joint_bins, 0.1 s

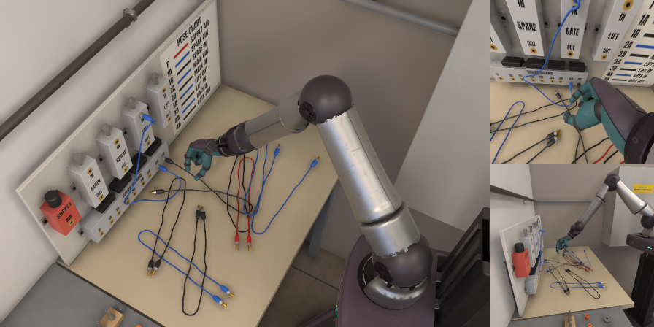R joints 37 50 3 94 -81 -23 95, 606 -238 137, 27 41 -87, 84 -54 1, 13, tips 15 28 124, 15 68 126, 7 44 74, -10 40 66, -21 39 60. Torso joints 792. Base. Camera 245 507 1280, 16 -57 -80, -96 -27 0

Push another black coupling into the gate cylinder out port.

115 129 117 133 167 123 113 34 128 128 128 128 128 128 128 128 128 128 128 128 128 128 128 128 128 128 128
